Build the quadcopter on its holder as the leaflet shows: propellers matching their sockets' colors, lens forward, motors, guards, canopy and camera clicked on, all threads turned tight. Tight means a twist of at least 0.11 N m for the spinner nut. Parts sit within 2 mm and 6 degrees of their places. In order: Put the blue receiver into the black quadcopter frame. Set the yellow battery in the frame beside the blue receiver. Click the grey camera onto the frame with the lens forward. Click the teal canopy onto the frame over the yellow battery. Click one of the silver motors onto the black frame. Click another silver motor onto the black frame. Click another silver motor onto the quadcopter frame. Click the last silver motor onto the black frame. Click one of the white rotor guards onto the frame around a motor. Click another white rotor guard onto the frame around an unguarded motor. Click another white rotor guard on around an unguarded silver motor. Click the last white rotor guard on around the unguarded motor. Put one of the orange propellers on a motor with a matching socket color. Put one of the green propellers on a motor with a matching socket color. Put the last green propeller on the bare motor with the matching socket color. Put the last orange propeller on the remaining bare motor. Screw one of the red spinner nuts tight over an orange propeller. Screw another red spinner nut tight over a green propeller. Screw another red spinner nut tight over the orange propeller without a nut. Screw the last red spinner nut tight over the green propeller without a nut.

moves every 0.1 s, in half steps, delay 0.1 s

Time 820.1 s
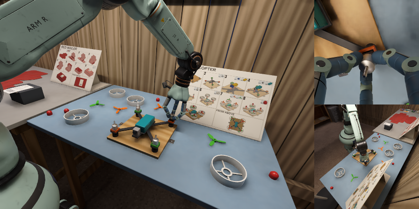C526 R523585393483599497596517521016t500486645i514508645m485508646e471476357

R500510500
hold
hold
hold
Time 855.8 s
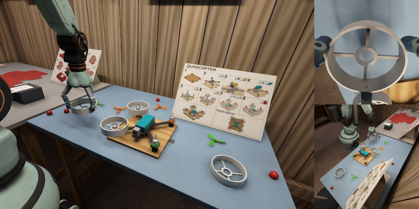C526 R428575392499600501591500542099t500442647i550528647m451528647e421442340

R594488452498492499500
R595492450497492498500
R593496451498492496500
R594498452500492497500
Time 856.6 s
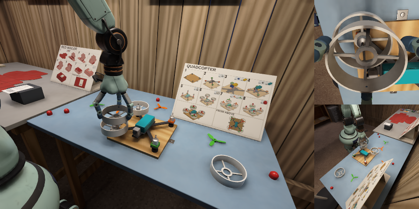C526 R469571371499600501585500553099t500442647i550528647m451528647e427441333

R594502452500492497500
R594502452498494496500
R583504456497494498500
R574504462498494499500
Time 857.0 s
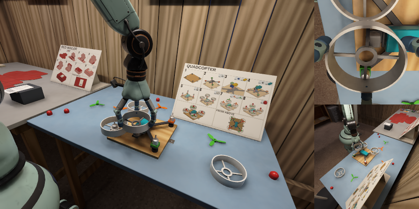C526 R489571360499600501582500558099t500442647i550528647m451528647e436444335

R559506470498496499500
R543506478498496499500
R527504485
R515504491
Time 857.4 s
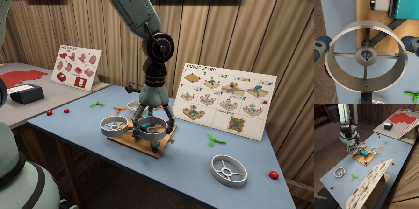C526 R502572353499600500579501561099t500442647i550528647m451528647e444446335

R509504495500500497500
hold
R503502500
hold
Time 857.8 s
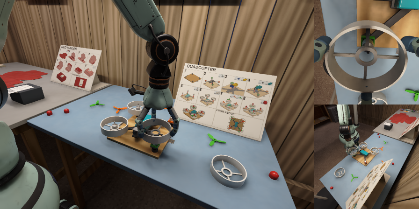C526 R504573352500600500579500561099t500442647i550528647m451528647e445447335

R500500500
hold
R499502502
R500510503
R502518504
R503522502499498502500
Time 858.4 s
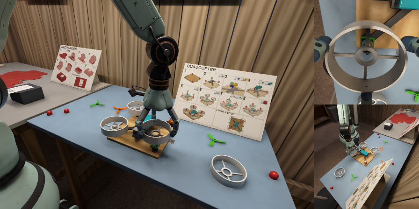C526 R504574352500600500579500561099t500442647i550528647m451528647e446448336

R502524501
R502518501
R500510500
R500506500
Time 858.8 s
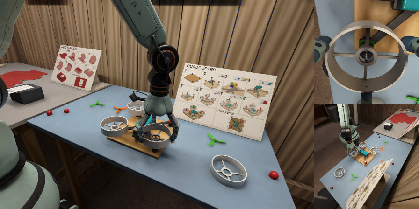C526 R505579352499600500578501562099t500442647i550528647m451528647e450450337

R500508500
R500510500
R500508500
R500504500
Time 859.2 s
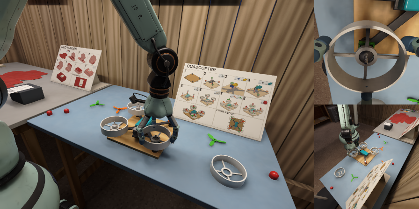C526 R504581352500600500579501562099t500442647i550528647m451528647e451450338

hold
hold
R500506500
R500514500
R500516500
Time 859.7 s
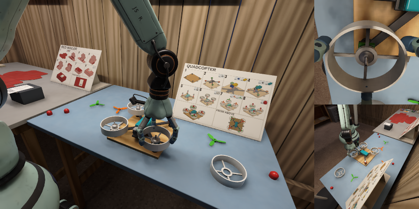C526 R504582352499600500579501562099t500442647i550528647m451528647e452451338

R500514500
R500510500
R500510500
R500514500
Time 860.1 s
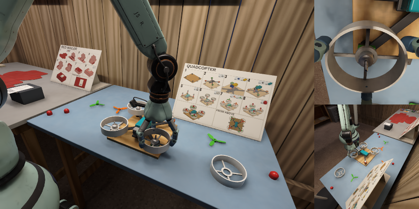C526 R505584352499600500578501562099t500442647i549528647m451529647e453452339

R500518500
R500522500
R500522500
R500522500
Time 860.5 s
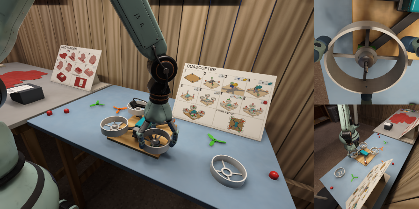C526 R505585352500600500578500562099t500441646i549528646m450528646e454452339

hold
R498518499
R498514499
R498508499
R498502499
R500498500
R500494500
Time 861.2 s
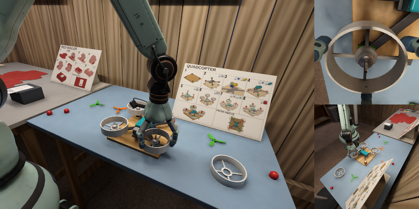C526 R505585352500600500578500562099t500442646i549528646m451528647e454452339

R500492500
hold
hold
hold
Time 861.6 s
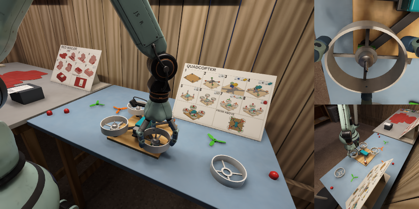C526 R505584352500600499579500562099t500442646i549528647m451528647e453452339

R500502500t500509500i489494500m512493500
R500506500t500501500i500500501m500500501
Rt500498500i502501500m498501500
R500498500t500496500i503502500m497502500
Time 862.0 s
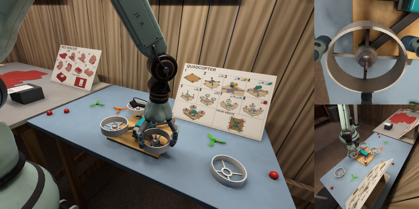C526 R505585352500600500579501562102t500441646i551529647m449529647e454452339

R498484499t500492500i507504500m493504500
R501468498
R514456496t500497500m496502500
R533454490i501501499
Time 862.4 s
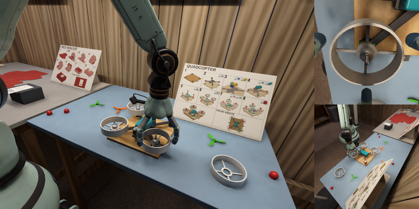C526 R505580352500600500579500562116t500433646i557532647m443533647e451451338

R561468482t500501500m500500499
R585488473
R602504468
R606514466
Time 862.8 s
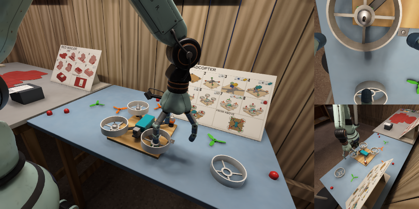C526 R520574347499600500578501562116t500434646i557533646m443533646e455452335

R604520468
R604524468
R603528470
R602530468
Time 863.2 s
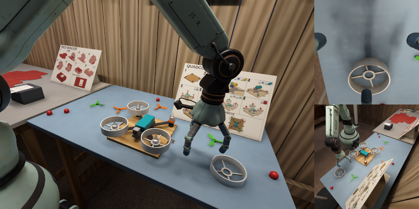C526 R543579340499600500578501562116t500434646i557533646m443533646e471463333

R588530473
R571532477
R554532484
R534528489
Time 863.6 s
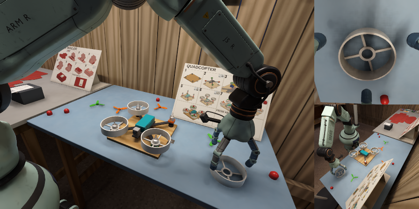C526 R561586334499600500578501562116t500434646i557533646m443533646e486477330

R517518495
R506510499
R502504501
hold
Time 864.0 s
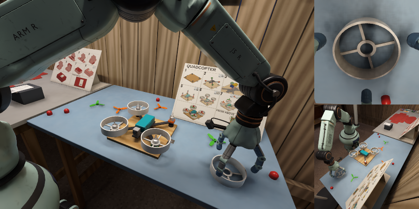C526 R564589333499600500578501562116t500434646i557533646m443533646e489482329

hold
R500514500
R500526500
R500530500
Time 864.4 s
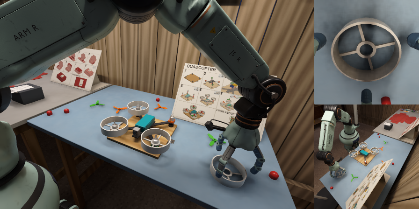C526 R564591333499600500578500562116t500434646i557533646m443533646e490483329

R500528500
R500518500
R500510500
hold
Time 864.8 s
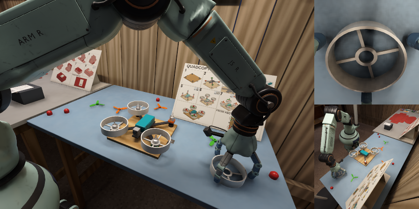C526 R564596333499600500578500562116t500434646i557533646m443533646e491486329

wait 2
Rt500505500i495497500m505497500
hold
Ri494497500m505497500
Rt500502500i494497500m505497500
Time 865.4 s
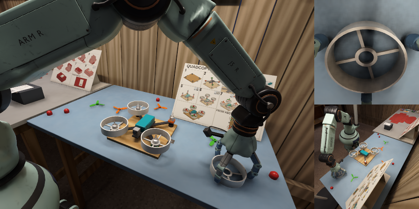C526 R564596333500600500578500562109t500437646i554531646m446531646e492486329

Rt500502500i495497500m505497500
Rt500502500i495497500m505497500
Rt500502501i495497501m505497501
Rt500509501i486492500m514493500
Rt500517500i478488498m522488498
Rt500518499i476487497m524487497
R500492500
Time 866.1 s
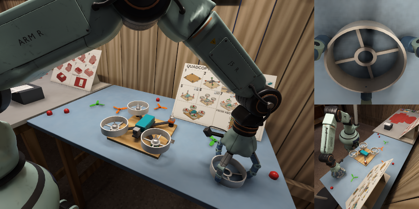C526 R564596333500600500578500562100t500440647i549528646m451528646e492486329

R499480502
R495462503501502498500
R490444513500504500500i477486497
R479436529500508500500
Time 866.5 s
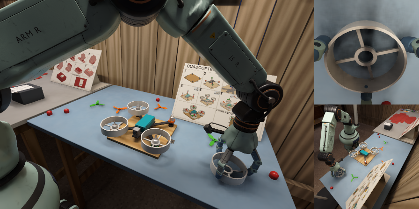C526 R564592334500600500579500562099t500441647i549528646m451528646e490483329

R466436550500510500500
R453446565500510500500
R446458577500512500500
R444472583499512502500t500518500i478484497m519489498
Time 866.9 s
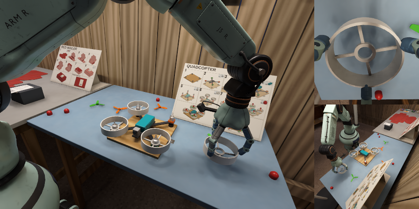C526 R557578344501600500583499556098t500439646i548530646m453527646e481473334

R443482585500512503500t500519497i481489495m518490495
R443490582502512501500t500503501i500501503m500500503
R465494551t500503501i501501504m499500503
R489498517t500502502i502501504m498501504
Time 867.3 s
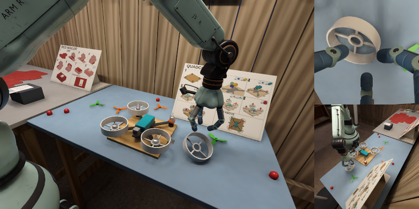C526 R545574362500600500588500548040t500465645i521512643m478513643e472467341

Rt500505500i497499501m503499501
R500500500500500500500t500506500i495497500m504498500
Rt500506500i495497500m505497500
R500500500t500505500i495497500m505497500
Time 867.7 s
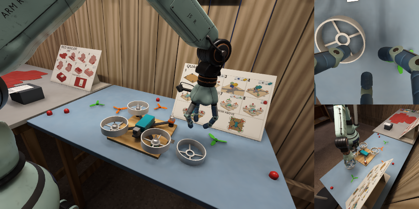C526 R543574364500600500588500547040t500468647i522513647m477514647e471466342

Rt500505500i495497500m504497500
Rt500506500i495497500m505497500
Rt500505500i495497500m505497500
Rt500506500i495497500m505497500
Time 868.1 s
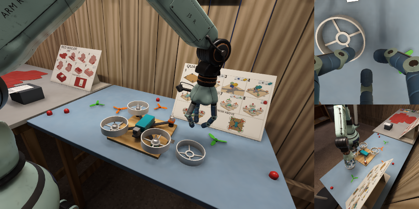C526 R543574364501600500588500547027t500475647i516509647m482510647e471466342

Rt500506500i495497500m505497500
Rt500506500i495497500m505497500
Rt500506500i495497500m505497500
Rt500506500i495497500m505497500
